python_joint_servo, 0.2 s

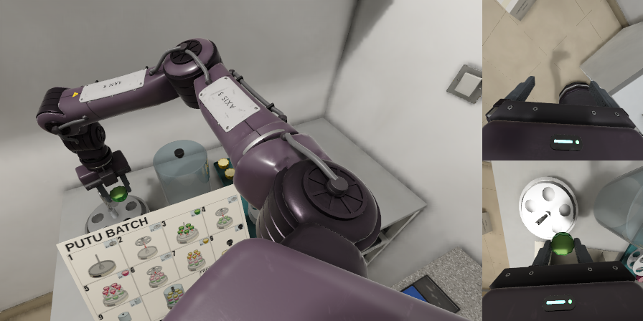R joints 100 40 -118 71 -72 14 -31, 577 -316 207, 0 0 -100, -47 -88 0, 45. L joints 21 1 15 77 -54 -93 39, 557 264 84, 10 0 -99, 0 -100 0, 110. Torso joints 855. Base. Head -66 45. Camera 90 -76 749, 28 -65 -70, -92 -40 0
right.servo_j([1.748, 0.702, -2.051, 1.240, -1.265, 0.241, -0.540])
right.gripper.move(0.045)
left.servo_j([0.372, 0.025, 0.264, 1.344, -0.934, -1.627, 0.672])
left.gripper.move(0.110)
torso.move(0.855)
base.move(0.000, 0.000, 0.000)
head.move(-1.157, 0.779)

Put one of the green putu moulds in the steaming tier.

right.servo_j([1.668, 0.554, -2.039, 1.100, -1.230, 0.257, -0.495])
right.gripper.move(0.039)
left.servo_j([0.372, 0.024, 0.265, 1.343, -0.935, -1.627, 0.672])
